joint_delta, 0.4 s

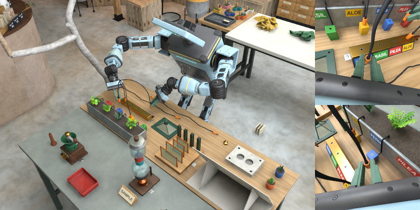R joints 123 57 -97 89 -62 41 -38, 644 -244 96, 41 63 -66, 84 -55 1, 14. L joints 128 25 -103 115 -136 55 73, 553 -22 89, 61 -43 -67, -57 -82 0, 14. Torso joints 332. Base. Camera 1712 1013 1445, -57 -49 -66, -62 79 -5

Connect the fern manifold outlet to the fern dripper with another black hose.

R488453510447509502491486 L492481503434522468458486
